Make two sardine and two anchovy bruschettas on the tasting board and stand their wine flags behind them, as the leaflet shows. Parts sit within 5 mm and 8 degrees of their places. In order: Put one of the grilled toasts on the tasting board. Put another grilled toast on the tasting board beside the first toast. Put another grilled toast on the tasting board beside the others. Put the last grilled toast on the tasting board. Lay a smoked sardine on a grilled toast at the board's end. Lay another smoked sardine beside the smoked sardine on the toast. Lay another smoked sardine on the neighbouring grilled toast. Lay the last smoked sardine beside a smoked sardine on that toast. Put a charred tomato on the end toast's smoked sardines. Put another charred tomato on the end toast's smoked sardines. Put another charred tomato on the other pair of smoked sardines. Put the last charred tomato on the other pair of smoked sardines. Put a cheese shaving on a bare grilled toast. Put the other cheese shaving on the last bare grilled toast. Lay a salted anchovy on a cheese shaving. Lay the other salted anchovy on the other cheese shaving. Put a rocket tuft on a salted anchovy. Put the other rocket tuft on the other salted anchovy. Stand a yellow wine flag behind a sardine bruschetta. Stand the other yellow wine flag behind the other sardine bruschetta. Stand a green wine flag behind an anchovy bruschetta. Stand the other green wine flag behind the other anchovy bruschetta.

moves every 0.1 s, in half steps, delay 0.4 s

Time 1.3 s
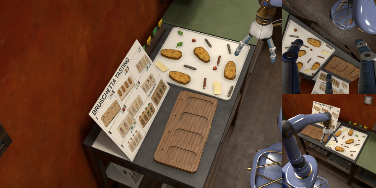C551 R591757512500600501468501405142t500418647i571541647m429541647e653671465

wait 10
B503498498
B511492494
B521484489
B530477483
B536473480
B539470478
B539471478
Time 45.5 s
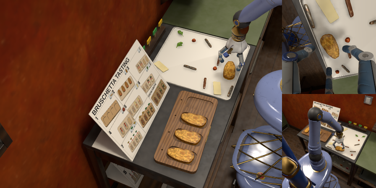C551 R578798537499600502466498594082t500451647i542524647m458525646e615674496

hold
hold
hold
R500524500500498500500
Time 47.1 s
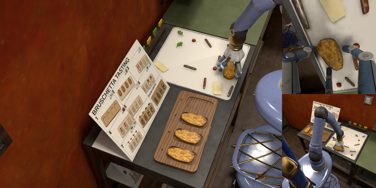C551 R577815537501600499463501593082t500450646i542524647m458525646e599682504

R498442499t500501501
R500424500
R504432500t500500499
R504448500
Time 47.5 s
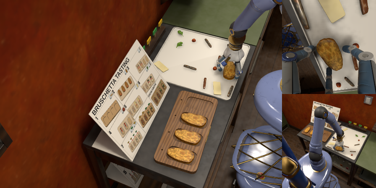C551 R577813537500600500463500593082t500451647i542524647m458525646e601681502

R502472501
R499488502
hold
hold
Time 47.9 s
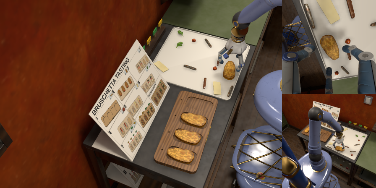C551 R577799537499600501464498593082t500451646i542524647m458525646e614675497

hold
hold
hold
R502524501
R502548501500502500500
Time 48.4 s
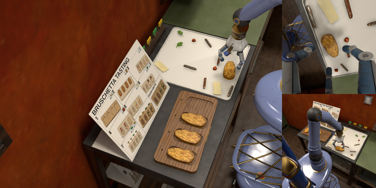C551 R577798537500600501464498593082t500451646i542524647m458525646e615674496

R500568500500504500500
R502576501500504500500
R502562501
R502538501e467518516
R500518500
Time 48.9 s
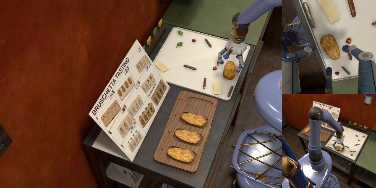C551 R577807537500600501465499594082t500451646i542524647m458525646e607677498

R496514500t500500501
hold
hold
hold
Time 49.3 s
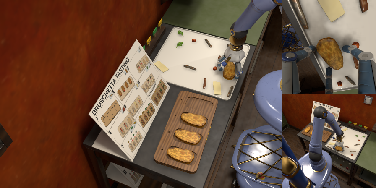C551 R578815537500600500466500594081t500452646i542524647m458525646e599682502

R498494499t500500502
R498472499
R498442499
R502424501t500500499
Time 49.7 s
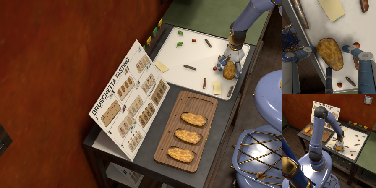C551 R577815537501600499466502594082t500451646i542524647m458525646e598682503

R504432500t500500499
R504450500
R502472501
hold
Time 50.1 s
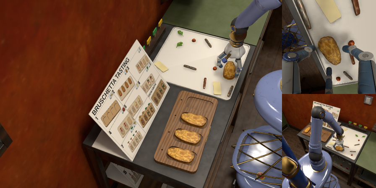C551 R577805537500600501466499594082t500451647i542524647m458525646e607677497

R500498500
hold
hold
hold
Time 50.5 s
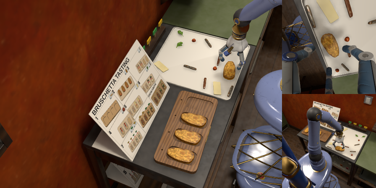C551 R578798537500600501466499594082t500451647i542524647m458525646e614674496

hold
R497522501
R497548501
R498568499
R503574499
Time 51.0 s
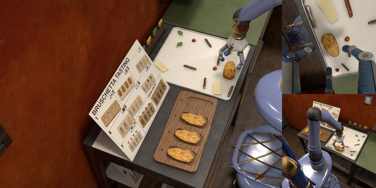C551 R578798537500600501466499594082t500451647i542524647m458525646e614674496

R503560499
R502538501
R497518501
R496514500
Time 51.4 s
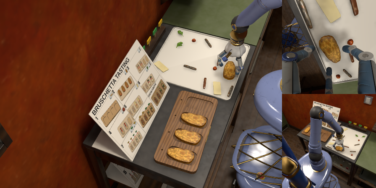C551 R578813537501600501466499594082t500451647i542524647m458525646e602680499

Rt500500501
R496512500
hold
Rt500500502
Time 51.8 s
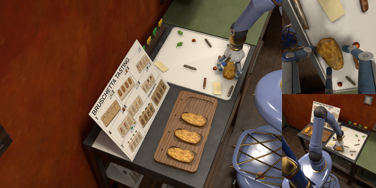C551 R577815537501600499466501594082t500451646i542524647m458525646e598682502

R496508500
R497492501
R498472499t500501502
R499444497t500501500
R501424498
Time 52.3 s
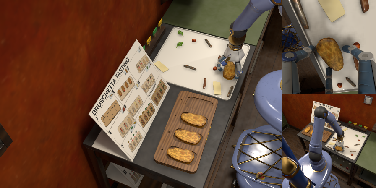C551 R577815537501600498465502594082t500451646i542524647m458525646e598682503

R502432501t500500499
R504450502500502500500
R502472501
R502488501
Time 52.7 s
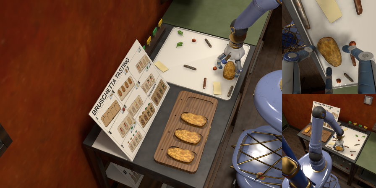C551 R577807537500600501466499594082t500451648i542524647m458525646e607677497

hold
hold
hold
hold
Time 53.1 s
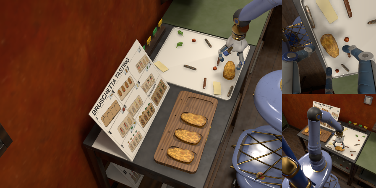C551 R578798537499600501467499594082t500451647i542524647m458525646e614674496

hold
R498522499
R498548499
R498570499
R500574500
R503560499
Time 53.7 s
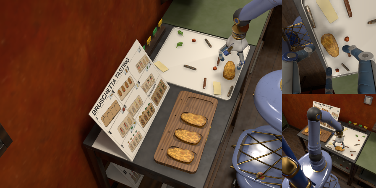C551 R578800537499600501467499594082t500451647i542524647m458525646e612675496

R503538499
R500518500
R496514500
hold
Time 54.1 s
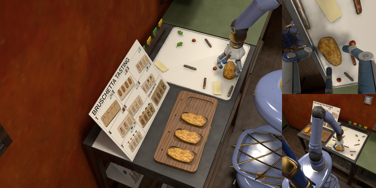C551 R577815537500600501467499594082t500451647i542524647m458525646e600681501

R496512500
hold
Rt500499501
R497508501
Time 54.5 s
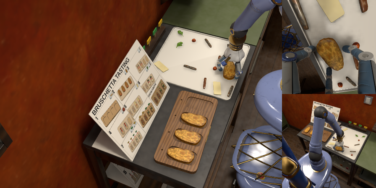C551 R577815537501600499466502594082t500451646i542524647m458525646e598682503

R497492501t500499502
R498472499
R499444497506500502500
R500424500t500501499
R502432501
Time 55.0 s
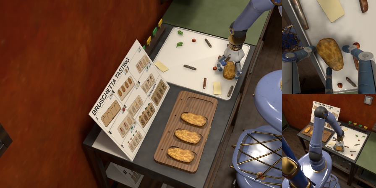C551 R577815537501600499466501594082t500450647i542524647m458525646e599682502

R504450502
R503472499
hold
R500498500
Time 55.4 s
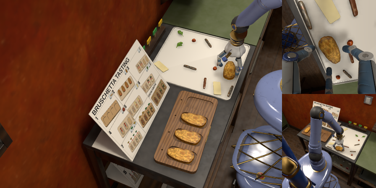C551 R577803537499600501466499594082t500451647i542524647m458525646e610676496

hold
hold
hold
hold
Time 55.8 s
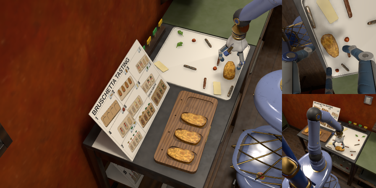C551 R577798537500600501466499594082t500451646i542524647m458525646e614674496

R500522500
R500548500e448520504
R499568502
R502574501
R504560502
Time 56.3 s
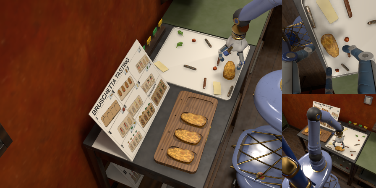C551 R577800537500600501466499594082t500451646i542524647m458525646e612675496

R502538501
R498518499
R496514500
hold
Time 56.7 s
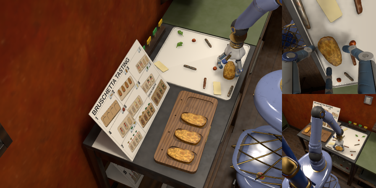C551 R578815537500600501466499594082t500451646i542524647m458525646e599681500

hold
Rt500500502
hold
R496510500t500499502
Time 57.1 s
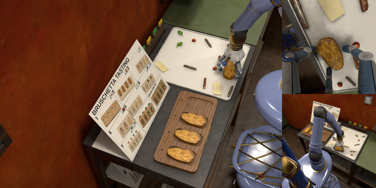C551 R577815537501600499466501594082t500451645i542524647m458525646e597682502

R496504500t500499502
R496500498506500500500
R494500500
R493500501506498502500
R493504501
R494506500
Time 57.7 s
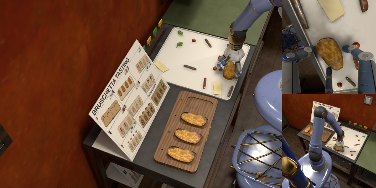C551 R577815537501600499466502594082t500451647i542524647m458525646e597682501

R496508500t500501500
R499506502t500501499
hold
hold
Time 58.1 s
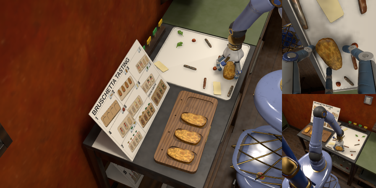C551 R576815537501600500464500593082t500450648i542524647m458525646e597683501

hold
hold
Rt500506499i495497499m505497499
Rt500511493i490494492m510494493
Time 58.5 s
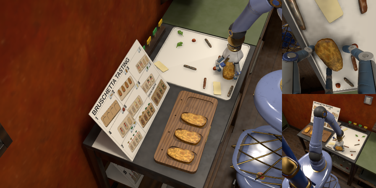C551 R576816537500600501465499594082t500451647i542524647m458525646e596683501

Rt500506497i498499500m502498500
Rt500505500i493496500m507496500
Rt500507502i488493500m510495501
Rt500508500i486492497m512494498
Ri487492497m510496498
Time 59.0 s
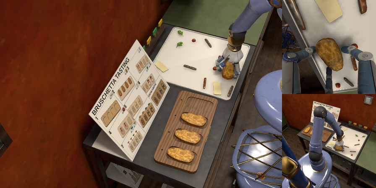C551 R576816537500600501465499594069t500458643i537521643m464521643e597683501

Ri488492497m508499498
Rm508501499
Ri489491497
R500498500
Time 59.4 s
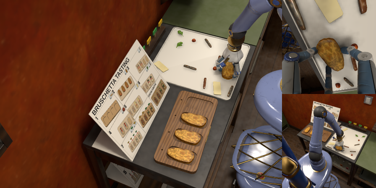C551 R576816537500600501465499594064t500460645i537522645m467516645e597683501

R500492500
R500484500
R500478500
R500474500m508501498
R500474500
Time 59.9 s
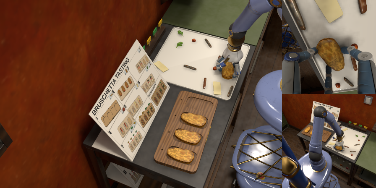C551 R576815537500600501465499593064t500461645i538521645m467517645e597682501

R500480500
hold
R500498500
Rm507502499
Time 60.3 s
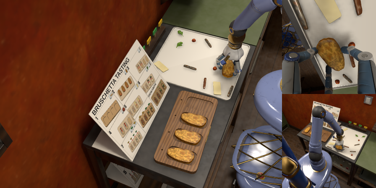C551 R576811537500600501465499594064t500461645i538521645m468518645e601680498

hold
R497490497
R491474490500498500500
R479464474500486500500
